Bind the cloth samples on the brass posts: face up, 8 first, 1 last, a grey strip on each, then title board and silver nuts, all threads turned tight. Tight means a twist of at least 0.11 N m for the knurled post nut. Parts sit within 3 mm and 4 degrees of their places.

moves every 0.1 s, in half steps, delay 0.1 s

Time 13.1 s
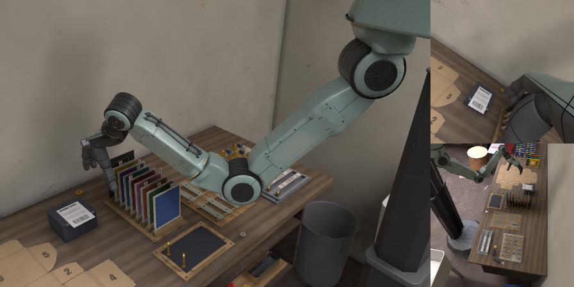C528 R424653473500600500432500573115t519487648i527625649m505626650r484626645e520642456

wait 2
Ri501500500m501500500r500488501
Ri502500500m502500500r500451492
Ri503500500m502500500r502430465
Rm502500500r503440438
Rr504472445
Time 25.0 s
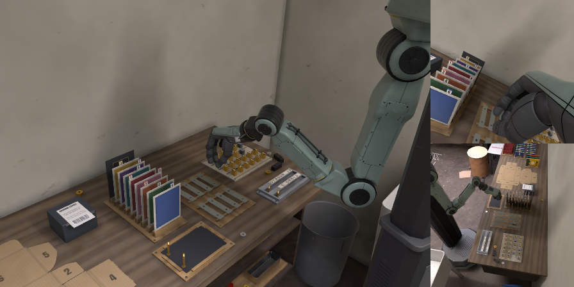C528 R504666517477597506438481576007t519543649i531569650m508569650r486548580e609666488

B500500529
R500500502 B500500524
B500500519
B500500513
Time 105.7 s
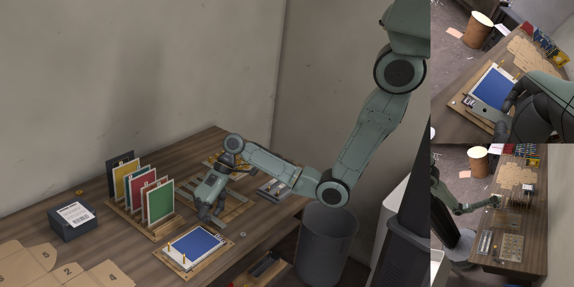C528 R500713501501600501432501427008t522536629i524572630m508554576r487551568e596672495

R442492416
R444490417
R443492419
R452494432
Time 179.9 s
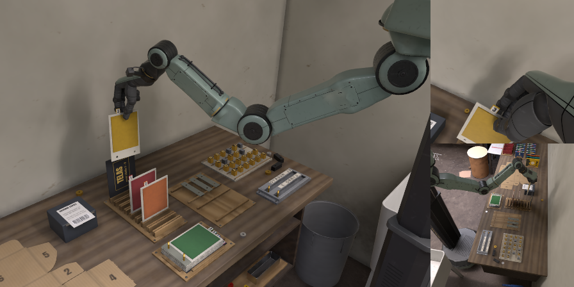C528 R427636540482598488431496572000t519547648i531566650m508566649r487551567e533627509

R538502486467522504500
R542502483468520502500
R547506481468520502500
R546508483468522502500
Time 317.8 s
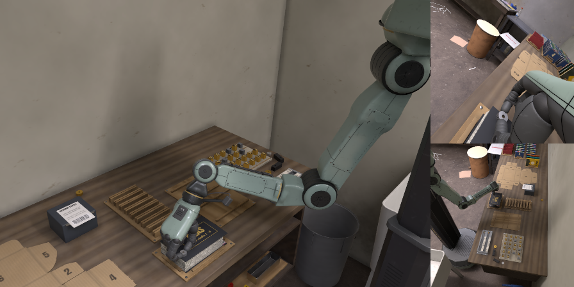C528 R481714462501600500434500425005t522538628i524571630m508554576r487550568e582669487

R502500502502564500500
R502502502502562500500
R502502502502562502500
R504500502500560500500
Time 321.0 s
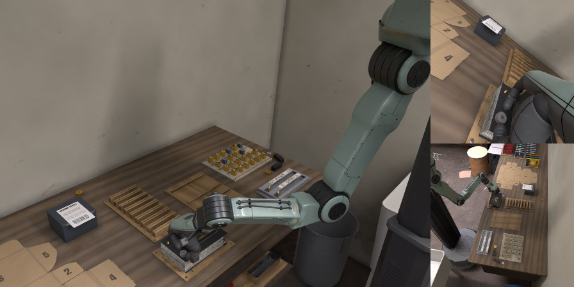C528 R483713462501600500436500577016t522531629i523581630m508552584r487549575e586669474

R498500502500430502500
R498500500498434500500r500500501
R498500500498438500500m500500501
R496500500498438502500
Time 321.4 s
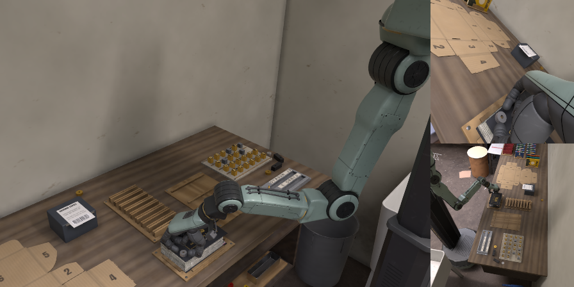C528 R482713463501600501404501527015t522532629i523580631m507553589r487549579e594672480

R498502500498438502500t501500500
R498500500498440500500
R498500500498440500500
R498500500500440500500
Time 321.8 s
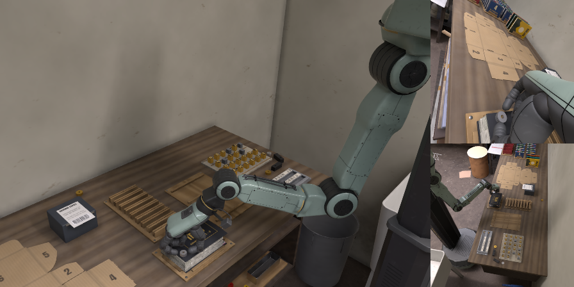C528 R482713462500600500402501480015t522532629i523580631m508552589r487549580e594672484

R498500500500440500500
R498500498498436500500
R498500498498432500500
R498500498500428500500
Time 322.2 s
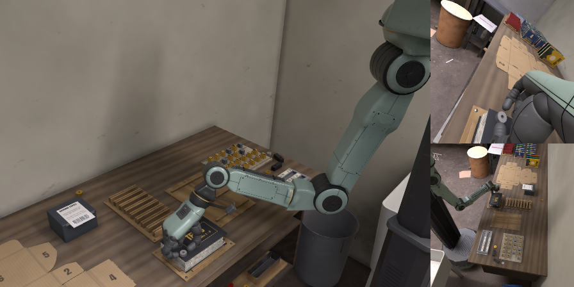C528 R481713462500600501418500443015t522532629i523580631m508552589r487549580e587670486

R498500498500424498500
R500500498500424498500
R500498498500424498500
R500498498500424498500
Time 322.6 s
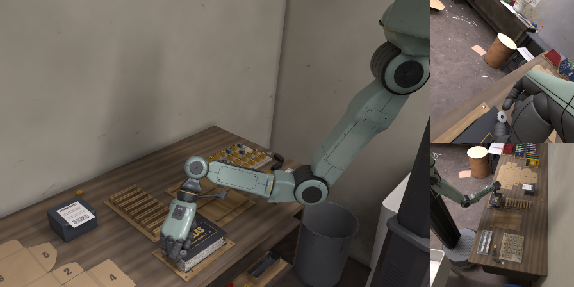C528 R481714462499600500467500406015t522532629i523580631m508552589r487549580e572665488

R500498498500424498500
R502500496500424498500
R502500496500428498500
R502502498500442498500
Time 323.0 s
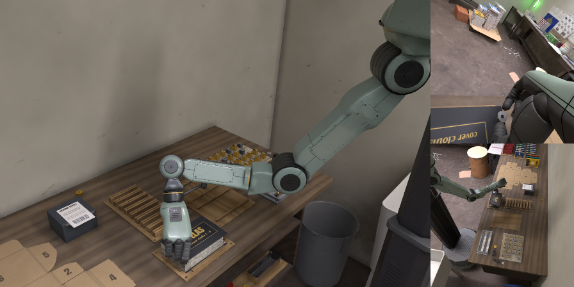C528 R481714461499600500524500403015t522532629i523580631m508552589r487549580e555654488

R500504498500460498500
R500504500500480500500
hold
hold
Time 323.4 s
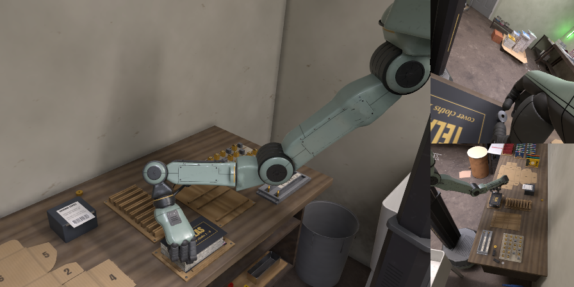C528 R481714461500600499554499416015t522532629i523580631m508552589r487549580e546646485

hold
Rt500502500i501497500
Rt500505500i501495500
Ri501495500
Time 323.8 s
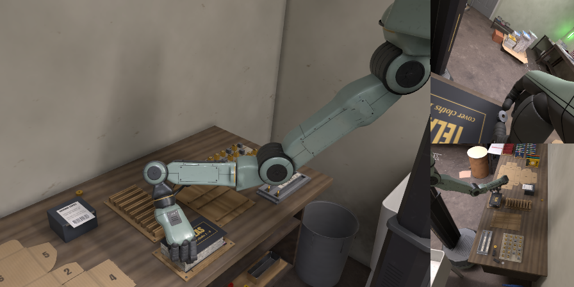C528 R481714461500600500554500416014t523533629i523579631m508552589r487549580e546646485

Ri500495500
Ri500495500
Rt499502500i500495500
Rt500498499i500499499
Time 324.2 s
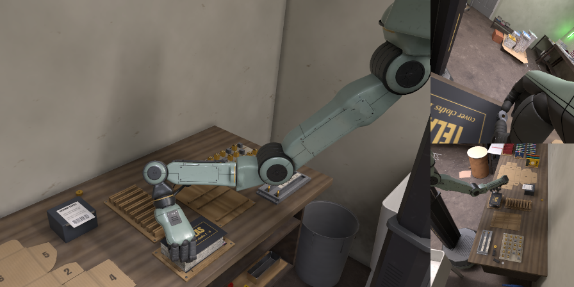C528 R481714461500600500554500416007t523537629i524573631m508552589r487549580e546646485

Rt500502498i501496497m500500499r500500499
Rt501506496i501493495m500500496r500500496
Rt501509496i502490495
R500498502500508500500m500500496r500500496
R500498502500538500500t501508497i502490496m500500496r500500497
R500500504500566500500r500500497
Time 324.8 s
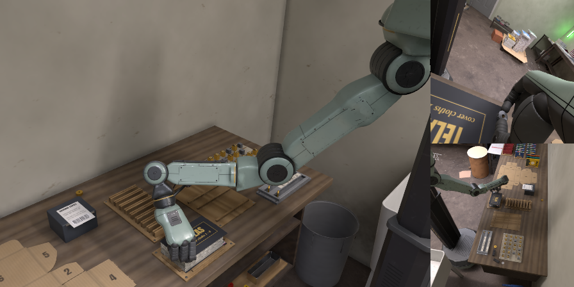C528 R481715461500600500553500415004t522538627i524571630m508552586r487549576e546647486

R500500504500578500500m501500496r500500497
R500500504500580500500m501500496r500501497
R500500504500582500500
R502500504500582500500m500500497r500501497
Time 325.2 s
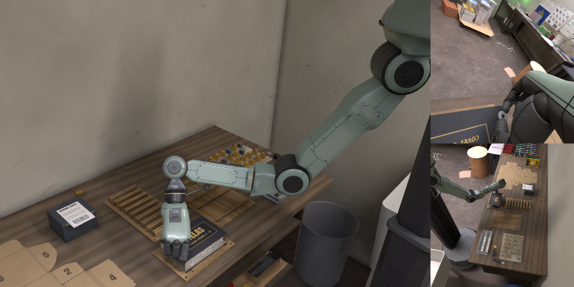C528 R481714461500600500500500400004t522538628i525571631m508553580r487549572e561659489

R502500504500580502500
R502500502502578502500m500501498r500501497
R502500502502576500500
R502500502500572500500
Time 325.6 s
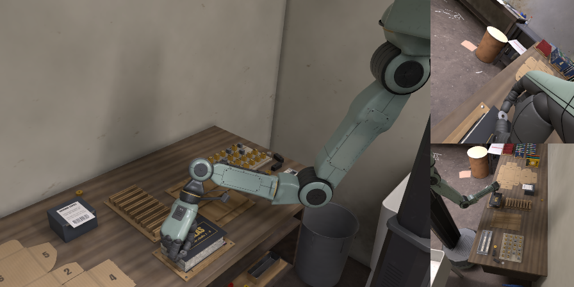C528 R481714462500600500442500418004t522538628i525571631m508553577r487550569e579668487

R502500502500568502500
R504500502502564502500
R504500500502560500500
R502500500502560500500
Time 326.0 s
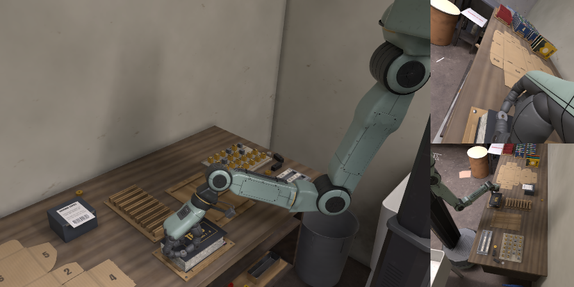C528 R481714462500600500409500458005t522538628i525571631m509554577r487551567e591672485

R502500500502560500500
R502500500502560502500
R502500498500562500500
R502500498500562500500
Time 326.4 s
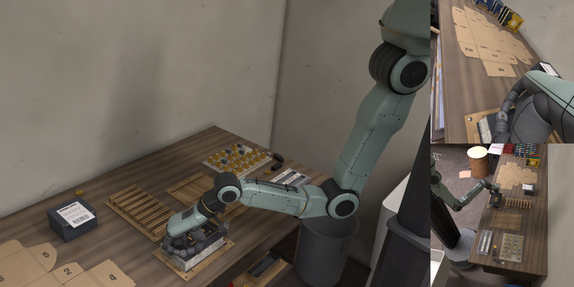C528 R482714463500600500400500497005t522538628i525571631m509554577r487551567e595672482

R502500498502562500500
R502500498502564498500
R502500498502570498500
R502500498502574498500
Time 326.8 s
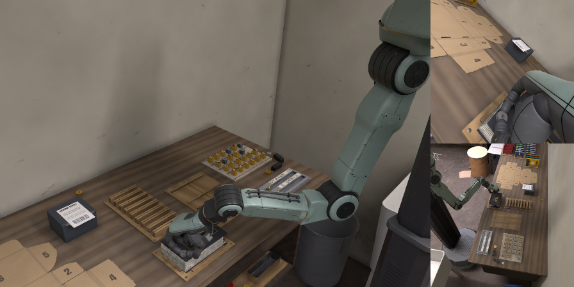C528 R482714463500600499412500548005t522538628i525571631m509554577r487551567e592671478

R502500496500576498500
R500500496500578498500
R500500496500580498500
R500500496500580498500
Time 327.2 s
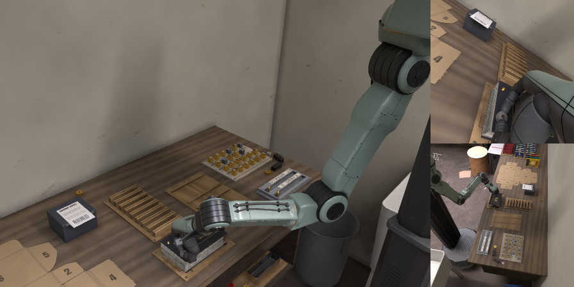C528 R483714463499600499453500588005t522538628i525571631m509554577r487551567e580667471

R500498496502564498500
R500498498502534496500
hold
hold
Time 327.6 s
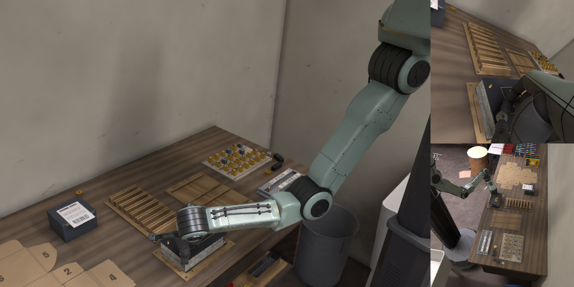C528 R483714462499600501495499600005t522538628i525571631m509554577r487551567e568660465

R500498500498498498500t502507498i501492496m500500499r500501500
R498498498498496500500t500503499i500497498
R498498500500494500500t499500500i500501500m500500501r500499500
R500496500500494500500t500499500m500500501r500499500
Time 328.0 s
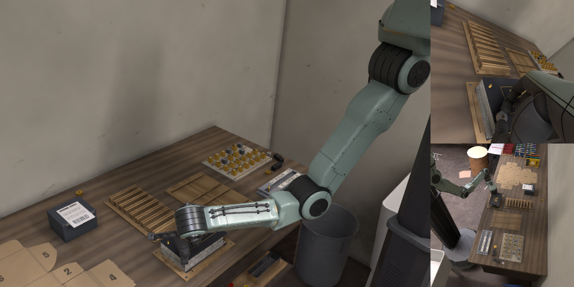C528 R483714462500600500495500600005t522538628i524571631m509554576r487551567e568660465

R500496500500496500500
R500496500500490500500t500498499i500501499
R500496502500464500500t500497500i500502500
R500498502500438500500t500494501i499508500m500499503r500499503
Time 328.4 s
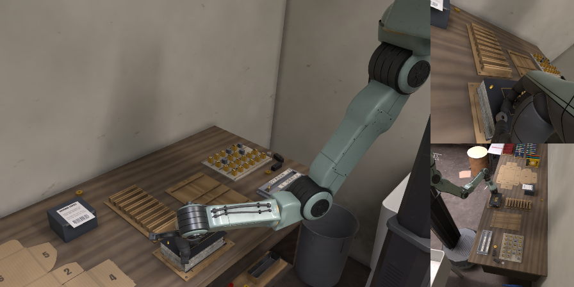C528 R483714462500600500491500600007t522537628i524572631m509554577r487550567e569661466

R502500502500426500500t500496501i499507500m500499507r500499506
R502500502500424500500t500499500m499500507r500498509
R500502502500424500500m499500507r500499507
R496502502500426502500m500500506r500499506
